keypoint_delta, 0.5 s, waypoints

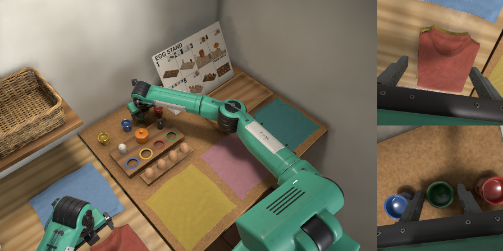R -217 1023 872, -17 95 26, 83 0 56, 60. L -280 901 268, 0 100 -1, 72 0 69, 110. Base. Camera 1070, 1 79 62, 100 -1 0

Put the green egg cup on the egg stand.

R502502500501500503494501498
